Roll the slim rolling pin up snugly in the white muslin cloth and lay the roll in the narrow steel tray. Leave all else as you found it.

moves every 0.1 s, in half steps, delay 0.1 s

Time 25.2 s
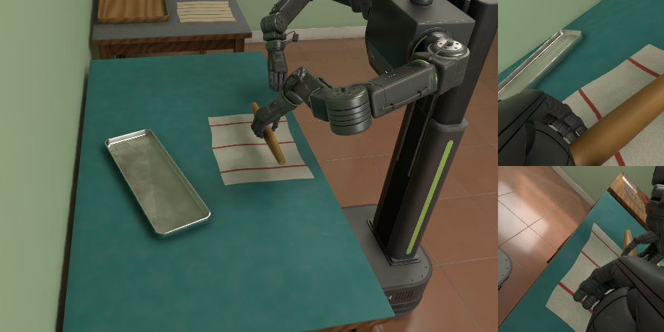C540 R535705605500600500517500401036t513515605i518564605m503564605r490564602l477566592e571642685 L522710547501598517598495521031t512483605i517439605m503440605r489440602l476441592e563644473

Lt500485497i500508499m500505499r500501500
Lt499488498i500507499m501504499
Lt499488498i500506499
Lt499489498
Lm500504499
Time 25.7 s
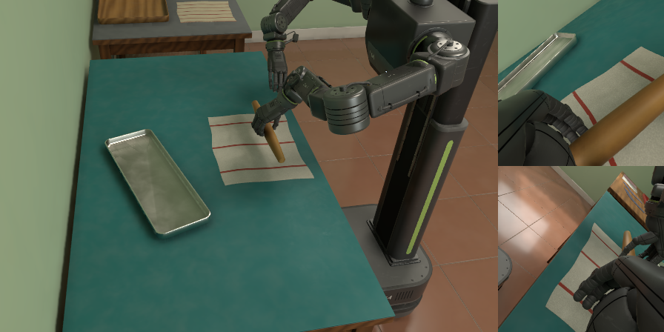C540 R535705605500600500517500401036t513515605i518564605m503564605r490564602l477566592e571642685 L523710548502598518598495519032t512484605i517439606m504440605r489440602l476442592e562644474

Lt500487498
R503498497 Lt500485497i500507499
L503498497
Lt500486497m500505498
Li500507498
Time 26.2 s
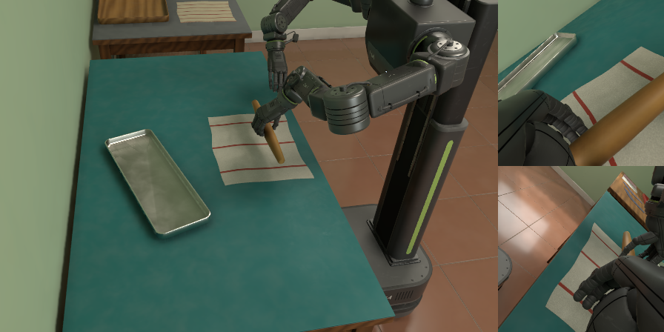C540 R535705605500600500517500401036t513515605i518564605m503564605r490564602l477566592e571642685 L523710548502598518598495519032t512484605i517439606m503440605r489440602l476442592e562644474

hold
L501498499t500485497
Lt500481495i500509498m500506498r500502500
L500502500t501475493i500512497m500507498r501503499
L497510500497502500500l500501500
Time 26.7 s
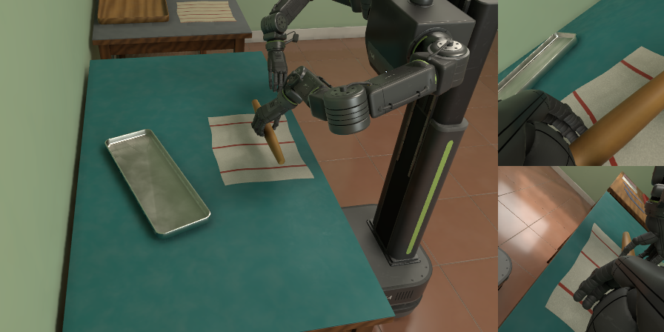C540 R535705605500600500517500401036t513515605i518564605m503564605r490564602l477566592e571642685 L523710548502598518598495519032t512484605i517439605m503440605r489440602l476442592e562644474

L493522501496504499500
L486536503493508499500t501477494e491510517
L484546504493508499500e490514521
L484548504493508499500t501479495i500511498r500502500
L490542501t500481495i500510498l501501500
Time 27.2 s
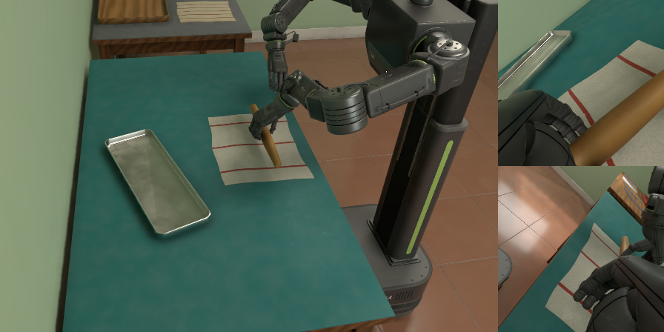C540 R535705605500600500517500401036t513515605i518564605m503564605r490564602l477566592e571642685 L521715549503599515598494516032t513484605i517439605m503440605r490440602l476442592e561646476

L496530501m501506498
L500520500t500482496i500509498
Lt500483496
Lt500482496l500501500
Lt500481495i500510498
